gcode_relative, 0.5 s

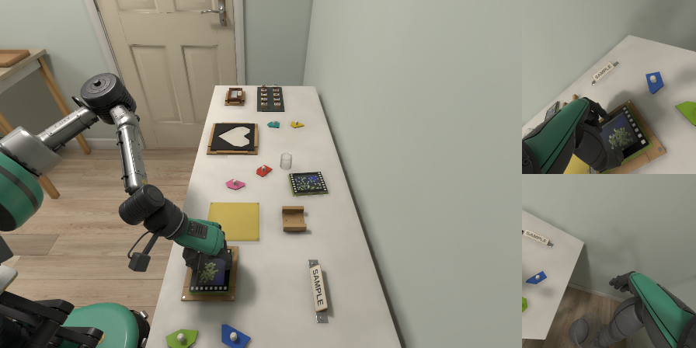R 570 -98 1045, 0 -1 -100, 99 -11 0, 96, tips 15 -12 123, 21 106 124, 4 106 125, -13 107 122, -28 104 102. L 562 216 831, 1 0 -100, -98 -21 -1, 39, tips 14 -9 124, 15 -83 125, 6 -43 74, -10 -40 66, -21 -39 60. Base. Camera 730 -74 1410, -14 72 -68, 98 20 1

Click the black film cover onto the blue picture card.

T2 G91 G1 X-0.2 Y0.3 Z10.6 A-0.2 B-0.2 C0.0 S58.2
T2 M100 (thumb) 1.2 15.1 -0.2
T2 M100 (index) 0.5 -17.6 -0.8
